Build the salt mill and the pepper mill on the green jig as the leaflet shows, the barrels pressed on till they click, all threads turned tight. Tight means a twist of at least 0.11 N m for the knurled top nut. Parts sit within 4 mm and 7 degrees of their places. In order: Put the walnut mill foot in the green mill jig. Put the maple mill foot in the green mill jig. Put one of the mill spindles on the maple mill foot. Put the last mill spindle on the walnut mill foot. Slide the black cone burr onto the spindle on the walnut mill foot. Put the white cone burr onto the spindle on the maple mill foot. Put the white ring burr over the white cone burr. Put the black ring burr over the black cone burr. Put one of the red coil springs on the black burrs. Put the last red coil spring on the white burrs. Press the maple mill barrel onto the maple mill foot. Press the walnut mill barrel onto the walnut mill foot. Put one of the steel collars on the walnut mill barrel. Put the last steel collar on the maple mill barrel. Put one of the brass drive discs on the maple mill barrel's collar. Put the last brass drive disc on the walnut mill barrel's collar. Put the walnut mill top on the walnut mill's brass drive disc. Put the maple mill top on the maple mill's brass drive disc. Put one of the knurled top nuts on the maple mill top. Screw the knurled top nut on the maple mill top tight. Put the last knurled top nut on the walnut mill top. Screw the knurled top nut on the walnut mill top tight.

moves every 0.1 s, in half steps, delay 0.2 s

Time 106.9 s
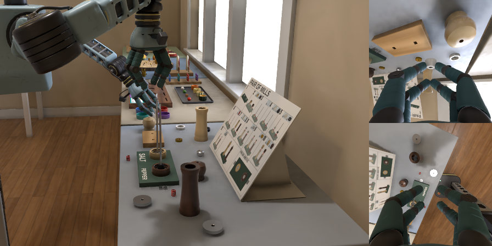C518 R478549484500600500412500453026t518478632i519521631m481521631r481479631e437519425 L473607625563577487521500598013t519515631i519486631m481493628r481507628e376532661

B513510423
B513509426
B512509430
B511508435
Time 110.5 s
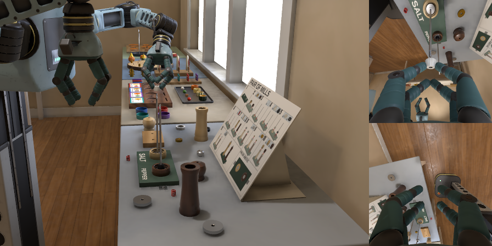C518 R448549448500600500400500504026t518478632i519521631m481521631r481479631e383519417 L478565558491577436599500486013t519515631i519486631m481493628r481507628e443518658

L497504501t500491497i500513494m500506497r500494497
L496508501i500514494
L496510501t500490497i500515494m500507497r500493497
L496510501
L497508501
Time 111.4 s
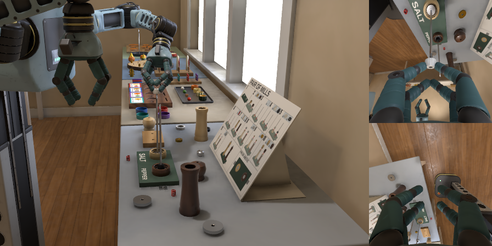C518 R448549448500600500400500504026t518478632i519521631m481521631r481479631e383519417 L477567557491577436599500486012t519514631i519486631m481494628r481506628e443518658

L497508501
L498510499
L498512499
hold
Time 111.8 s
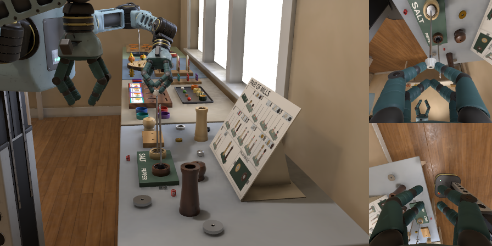C518 R448549448500600500400500504026t518478632i519521631m481521631r481479631e383519417 L477569557491577436599500486012t519514631i519486631m481494628r481506628e443519658

hold
hold
hold
L499512502
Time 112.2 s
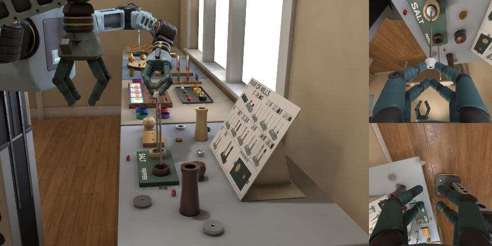C518 R448549448500600500400500504026t518478632i519521631m481521631r481479631e383519417 L478570557491577436599500486012t519514631i519486631m481494628r481506628e443519658

L499528502
L497554501
L497574501
L497590503
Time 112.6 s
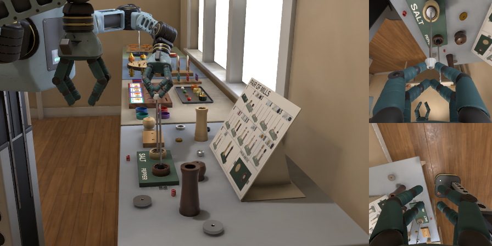C518 R448549448500600500400500504026t518478632i519521631m481521631r481479631e383519417 L478573557491577436599500486011t519514631i519486631m481494628r481506628e443520658

L497596503e514524490
L497598503
L497600503
L497600503
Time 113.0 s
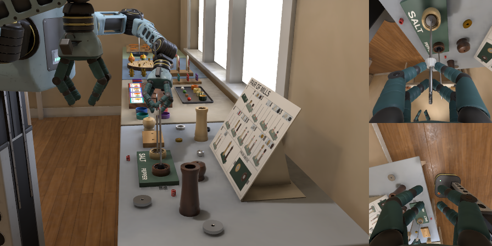C518 R448549448500600500400500504026t518478632i519521631m481521631r481479631e383519417 L478587557490576436599500485011t519514631i519486631m481494628r481506628e445524656

L497600501
L497598501
L497594501
L497580503
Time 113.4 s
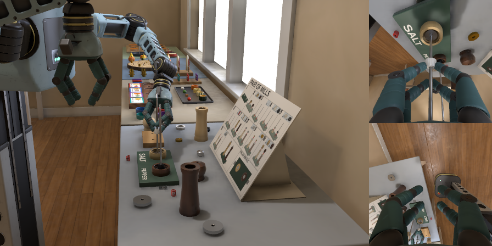C518 R448549448500600500400500504026t518478632i519521631m481521631r481479631e383519417 L478606557490576436599500485011t519514631i519486631m481494628r481506628e449531653

L497562503
L497542501
L499526502
L499514502
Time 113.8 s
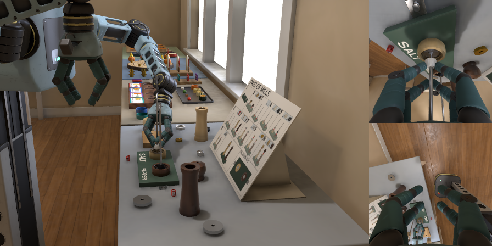C518 R448549448500600500400500504026t518478632i519521631m481521631r481479631e383519417 L477616557491576436599500485011t519514631i519486631m481494628r481506628e450536651

hold
hold
hold
hold
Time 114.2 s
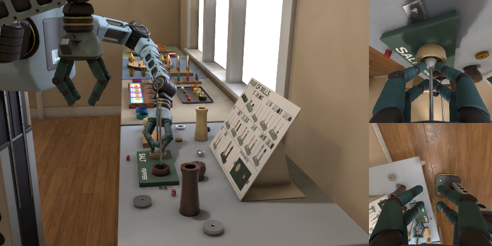C518 R448549448500600500400500504026t518478632i519521631m481521631r481479631e383519417 L478619557491576436599500486011t519514631i519486631m481494628r481506628e450537650

Lt500493497i500511496m500505498r500495498
Lt500498499i500504499m500502499r500498499
Lt500501500i500499500m500499500r500501500
Lt500503500i500497500m500497500r500503500
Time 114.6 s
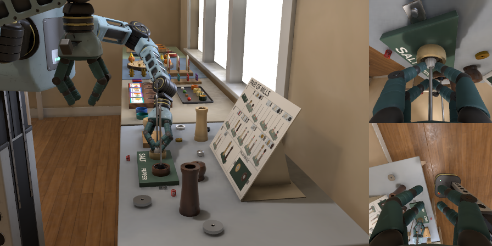C518 R448549448500600500400500504026t518478632i519521631m481521631r481479631e383519417 L478619557491577436599500486012t519514631i519486631m481493628r481506628e450537650

Lt500505500i500495500m500495500r500505500
Lt500507500i500493500m500491502r500510502
Lt500504500i500496500m500490502r500511502
Li500497500m500492502r500509502
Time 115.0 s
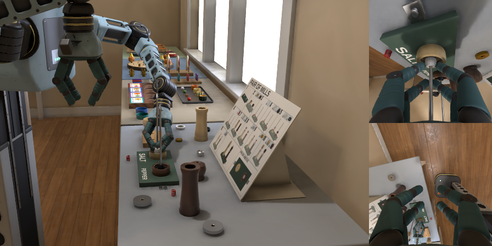C518 R448549448500600500400500504026t518478632i519521631m481521631r481479631e383519417 L478619557491577436599500486020t519518631i519482631m481490628r481510628e451537650

L497498501i500497500m500494501
L499494504t500502501i500496501r500503501
L499486508i500496501m500498501
L501478522t500502500i500496501
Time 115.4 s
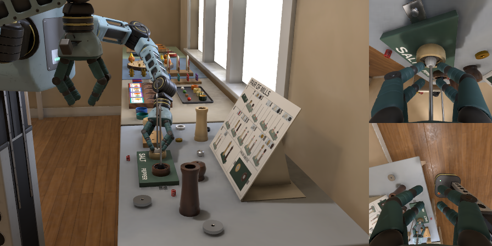C518 R448549448500600500400500504026t518478632i519521631m481521631r481479631e383519417 L478619557491577436599500486023t518520631i519481630m481481630r481519631e450537650

L503472535t500500499i500499500r500501500
L505470553t500499500i500501500
L506474561t500499500
L507480560
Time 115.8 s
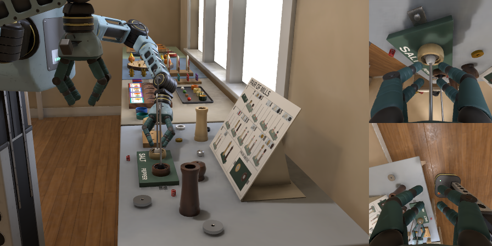C518 R448549448500600500400500504026t518478632i519521631m481521631r481479631e383519417 L478615561491577436599500486028t518522631i519478631m481479631r481520631e448536652

L505486546
L503490528
hold
hold
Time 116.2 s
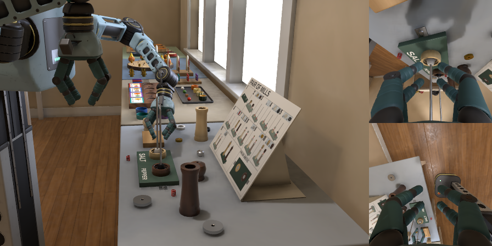C518 R448549448500600500400500504026t518478632i519521631m481521631r481479631e383519417 L479612570491576436599500486026t518521631i519479631m481479631r481521631e443534657

hold
L495500509500504500500t500506500i500494500m500494500r500506500
L490500518500512500500t500513500i500487500m500487500r500513500
L476500538502526501500
L465500560502542501500
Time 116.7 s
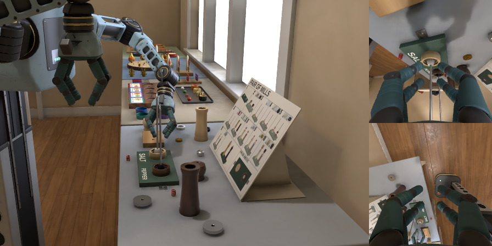C518 R448549448500600500400500504026t518478632i519521631m481521631r481479631e383519417 L479612571491577436599500485028t518522631i519478631m481478631r481522631e441533658

L456500580502556501500
L454498592503566499500e489490509
L463498601503570499500
L476498606503574499500
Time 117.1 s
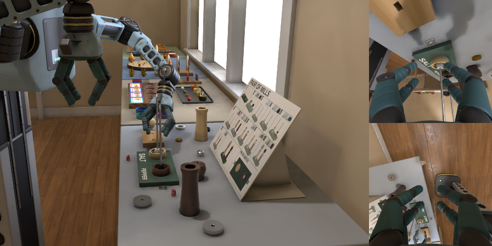C518 R448549448500600500400500504026t518478632i519521631m481521631r481479631e383519417 L474612579479577440594500466051t518534631i519467631m481467631r481533631e439533660

L492498609503574499500
L506498612503576499500
L516498613503576499500
L520498615503576499500
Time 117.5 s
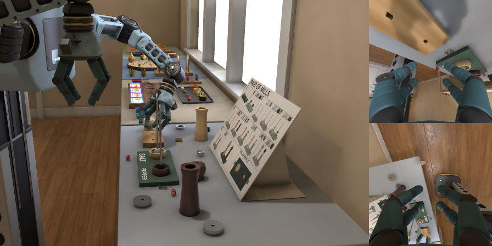C518 R448549448500600500400500504026t518478632i519521631m481521631r481479631e383519417 L470612596458578454574499433051t518534631i519466631m481467631r481533631e438532661

L522498615503574497500
L522498613503574497500
L527498611503574497500e528492480
L535498607503576497500
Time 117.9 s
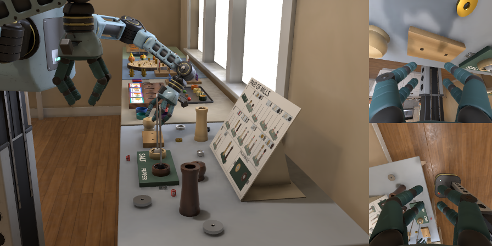C518 R449549448500600500400500504026t518478632i519521631m481521631r481479631e383519417 L472612615444579475541499409051t518534631i519466631m481466631r481534631e442532658

L551498598503576497500
L565498588501576496500
L575500578501572496500
L578504569501568496500
